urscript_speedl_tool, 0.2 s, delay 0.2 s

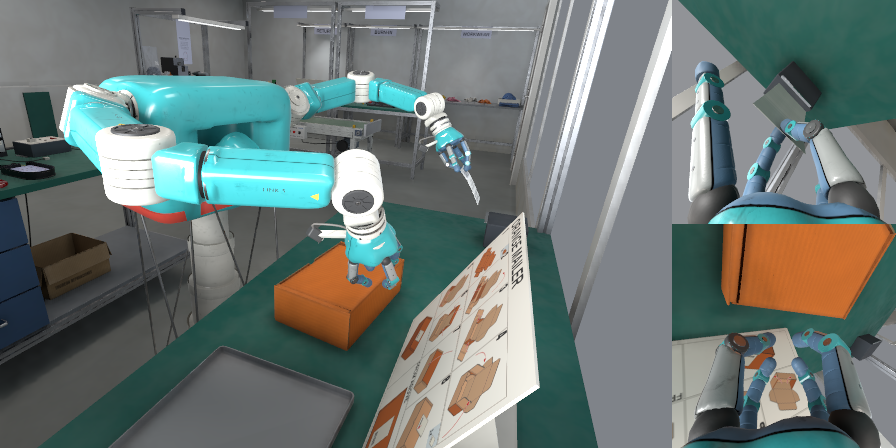R 88 330 602, 25 86 43, 79 -44 42, 30, tips 0 -22 124, 21 0 123, 0 22 123, -22 0 123. L 389 266 1146, 49 77 -40, -72 62 30, 0, tips 0 4 122, 84 0 118, 0 -4 123, -81 0 120. Base. Camera 475, 2 37 93, 100 -5 0

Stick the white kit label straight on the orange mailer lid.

speedl(in_tool([0.000, 0.000, 0.000, 0.00, 0.00, 0.00]), a=5) # right
rq_move(195) # right
set_thumb([0.000, 0.000, 0.000]) # right
set_index([0.000, 0.000, 0.000]) # right
set_middle([0.000, 0.000, 0.000]) # right
set_ring([0.000, 0.000, 0.000]) # right
speedl(in_tool([0.265, 0.056, 0.005, -0.02, 0.03, 0.04]), a=5) # left
rq_move(254) # left
set_thumb([0.000, 0.000, 0.000]) # left
set_index([0.000, 0.000, 0.000]) # left
set_middle([0.000, 0.000, 0.000]) # left
set_ring([0.000, 0.000, 0.000]) # left
set_base([0.000, 0.000, 0.00])
